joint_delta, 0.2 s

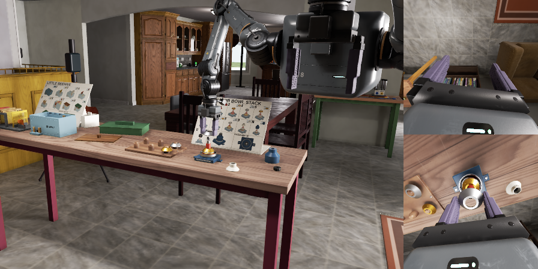R joints 39 137 -111 139 -24 -10 77, 3 -497 132, 0 0 -100, 0 100 0, 55. L joints 125 0 -138 50 -81 56 128, 623 150 435, 0 0 -100, 0 100 0, 94. Torso joints 666. Base. Camera 1245 321 487, -80 -55 -24, -57 82 2

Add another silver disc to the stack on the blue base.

R517456464476521477495498 B500500500
